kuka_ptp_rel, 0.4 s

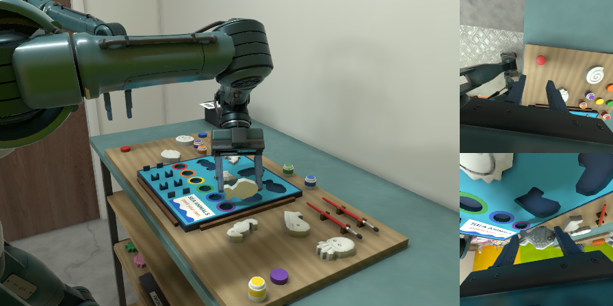R joints 94 14 -119 77 -80 106 -1, 440 -186 71, -34 -57 -75, 86 -50 0, 69. L joints 118 62 -123 127 95 -76 139, 357 249 134, 0 0 -100, 98 -21 0, 41. Torso joints 391. Base. Camera 2 -742 431, 55 75 -38, 81 -59 1

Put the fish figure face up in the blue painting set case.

R: PTP_REL {A1 5.24, A2 16.84, A3 3.02, A4 19.82, A5 -6.37, A6 -11.96, A7 -3.63}
R: GRIP(60.2)
L: PTP_REL {A1 -0.01, A2 0.04, A3 -0.01, A4 -0.04, A5 0.01, A6 0.00, A7 -0.08}
